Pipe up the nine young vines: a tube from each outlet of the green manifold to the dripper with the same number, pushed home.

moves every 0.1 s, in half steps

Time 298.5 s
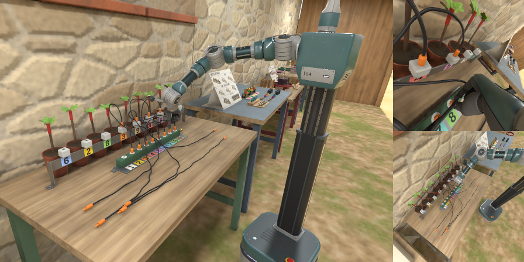C522 R467618564495600500507500600000t515538625i516555626m507543574r490540566l478539560e526524577

R504516499t500505499i501495499
Rt501509497i502490497m500500499r500500499l501500499
Rt501509496i502488496m500500497r500500497l501500497
Ri502488496
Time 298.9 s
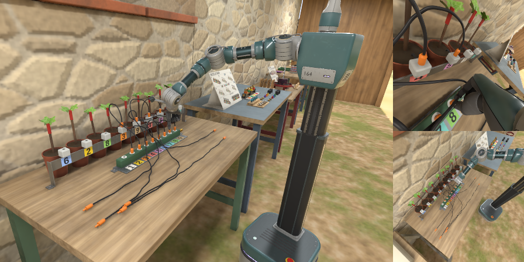C522 R467619564494600500507500600000t515539625i516555626m507543572r490540564l479539558e526524577

Rm500500497r500500497
Rm500500497r500500497l500500498
R506510499
R506514499m500500498r500501498l500501498
R508516498t500511497
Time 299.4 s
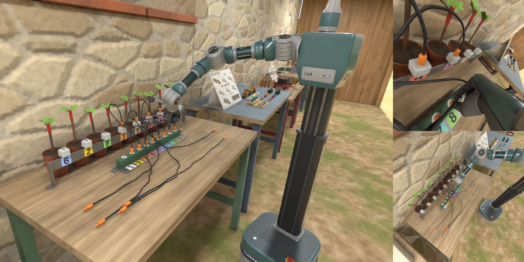C522 R467619564494600500507500600000t515538625i517554626m507543568r490540561l479540555e526524577

R508522498l500501499
R508526498
R508528498
R505524497
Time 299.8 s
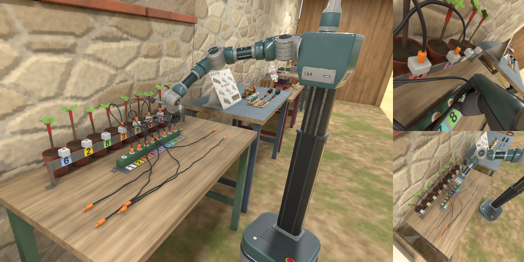C522 R468620564494600501507500600000t515538625i517554626m507543568r491541560l479541554e526525576

hold
R505520497
R504506497
R504492499
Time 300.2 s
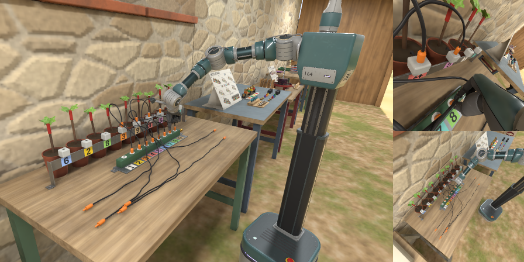C522 R468620564494600500507500600000t515538625i517554626m507543568r491541560l479541554e526525576

R504490499
hold
Rm500501499
Rt501511496r499501499
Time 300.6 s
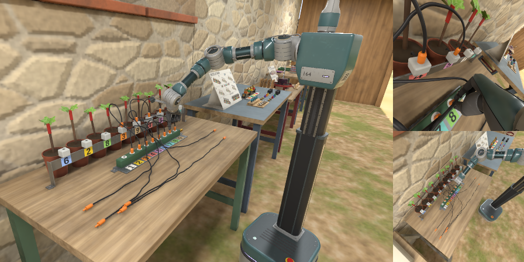C522 R468620564495600500507500600000t515539625i517555626m507544567r490541560l479541554e526524577

Rt501512496i502487496m500501498l500500499
Rt500510497i501490497m500500498r499501498l500500498
R504494499t500509497i501491497m500500499l500500499
R504494499t500510497
R504494499m500500501r500500501
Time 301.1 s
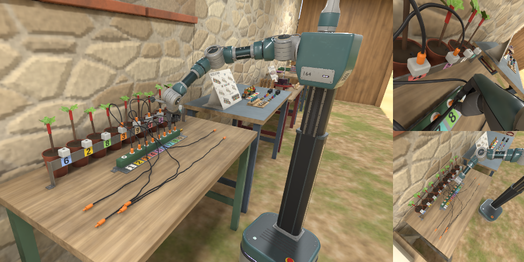C522 R468619564495600500507500600000t515537626i516553626m507544566r490542558l478541553e526524578

Rt500512497i501491498
Rt501513496i502490497m499500500r501500500
Rt501514496i502489496m500500498r500501498l501501499
Rt501514495i502486495l500501498
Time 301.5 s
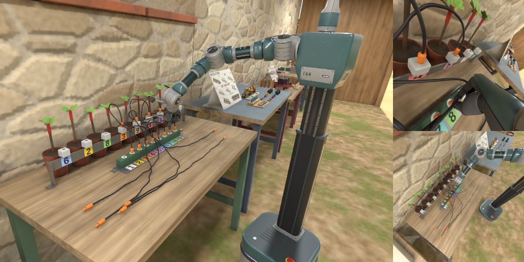C522 R468619564495600500507500600000t515538625i517554626m506544566r490542559l478541553e526524578

Rt501516495i502485495m500500498r500501498
Rt501513496i502487496
R504496501t501504498i501496498m500499504r500500502l501498502
R504492499t500494499i499507499m500500506r500498506l501497504
R504486499t500491499i499511499m500500506r500497508l500498504
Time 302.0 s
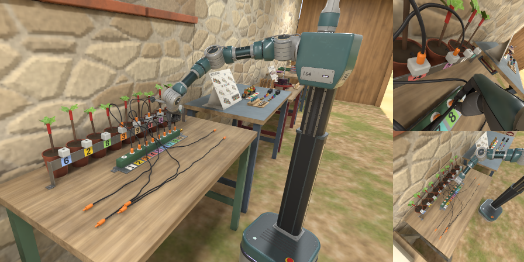C522 R468619564495600500507500600000t515537625i516555626m506544567r490542559l479540553e526524578

R505474497498502500500t500491499i499512498m500500506r500498506l500499503
R507466496500506500500i499510499m500500502r500499503l500500502e499484504
R512462491499516496500t500498500i499506499m500500502r500500502e495484495
R517462484499528494500i499504500m500500502l501500502
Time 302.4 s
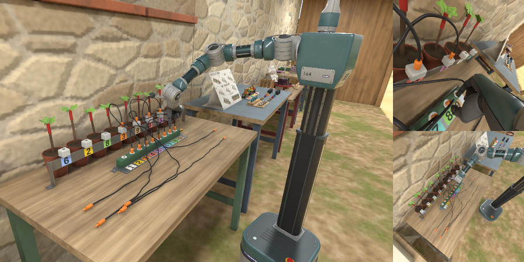C522 R469613563495600500512500599012t515528624i515566624m506544572r490540565l478539557e526520579

R525466472498540490500i500499501
R532474467498552488500
R535480462495560487500i500497501l500500502
R537482462493564485500
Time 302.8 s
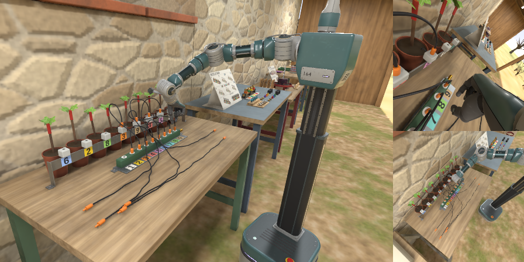C522 R475607557503600498546501589011t515529625i515566626m507544574r490540566l479539558e524521574

R537484462491564488500
R539484463489564488500i500499500
R539484463487562488500
R539484463485562489500
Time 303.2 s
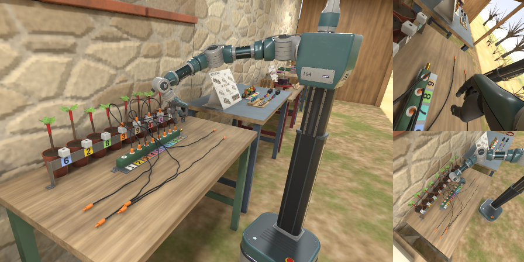C522 R482604548509599488580500559010t515529625i515565626m507544574r490540566l479539560e524523573

R540488465481562490500
R540492465478560490500
R542498465472556492500
R544502464466556493500
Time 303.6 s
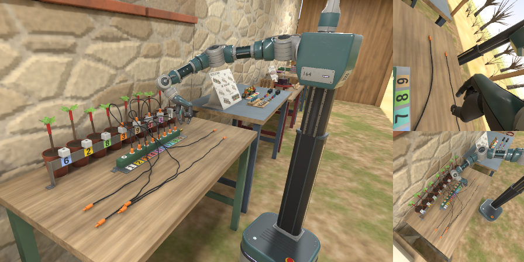C522 R490603540507595469598499520010t515529625i515565626m507544574r490540566l479539560e527522582

R546506464462556496500
R546506464461554500500
R546506464462554504500
R545506462463554508500
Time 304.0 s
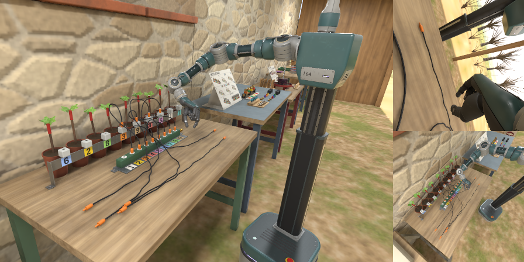C522 R498604531491583446598498481010t515529625i515565626m507544574r490540566l479539560e535519597

R546508464466552511500
R541508469470546512500
R532506477478536511500
R523504483486524509500
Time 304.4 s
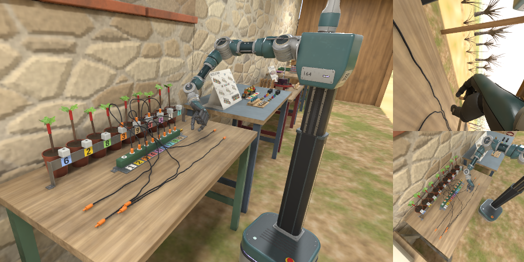C522 R505605524467569436587497451010t515529625i515565626m507544574r490540566l479539560e540513605

R516502490491514506500
hold
hold
R502500500
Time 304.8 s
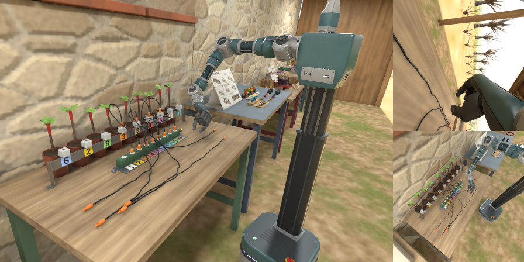C522 R506605523461566436584497445010t515529625i515565626m507544574r490540566l479539560e541512606

hold
B501500500
B506502500
B512503500
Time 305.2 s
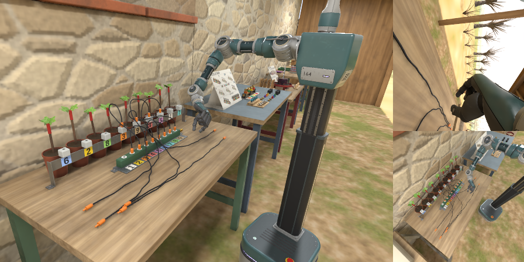C522 R506605523461566436584497446010t515529625i515565626m507544574r490540566l479539560e541512605

B520505500
B526507500
B532509500
B537511500
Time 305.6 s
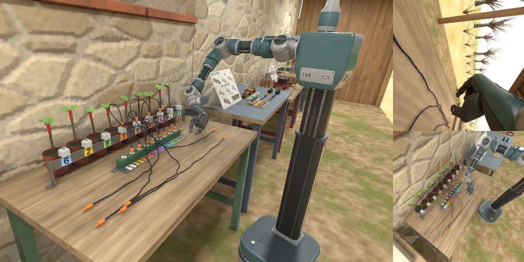C522 R501605514461566436584497446010t515529625i515565626m507544574r490540566l479539560e536512597

B542512501
B547513501
B551514500
B555515500
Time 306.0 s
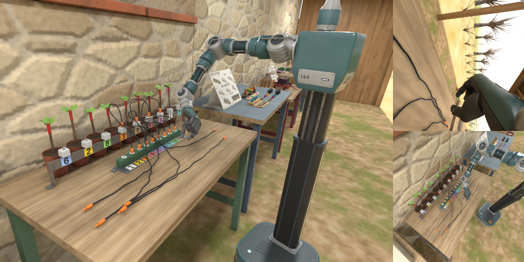C522 R491605496461566436584497446010t515529625i515565626m507544574r490540566l479539560e526512579

B558515500
B560516501
B561517500
B561517500
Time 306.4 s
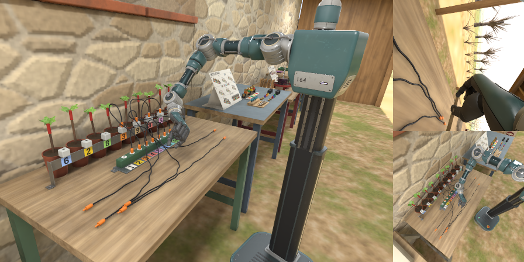C522 R478605473461566436584497446010t515529625i515565626m507544574r490540566l479539560e513512556

B562517500
B561517501
B560516500
B558515500
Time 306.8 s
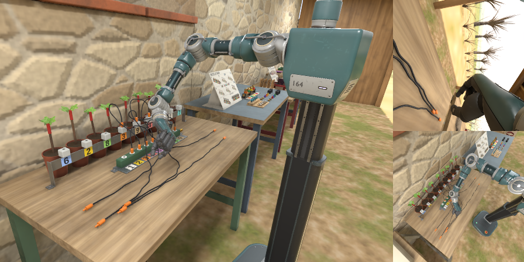C522 R466605450461566436584497446010t515529625i515565626m507544574r490540566l479539560e500512533

B555515500
B551515501
B547513500
B543512500
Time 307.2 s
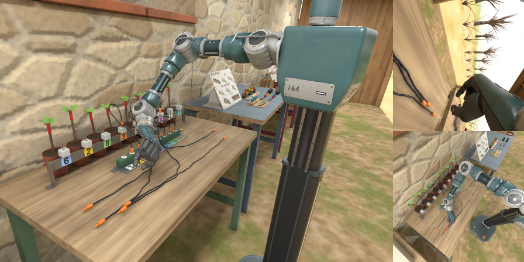C522 R455605430461566436584497446010t515529625i515565626m507544574r490540566l479539560e490512513

B538510500
B532509500
B526507500
B520506500
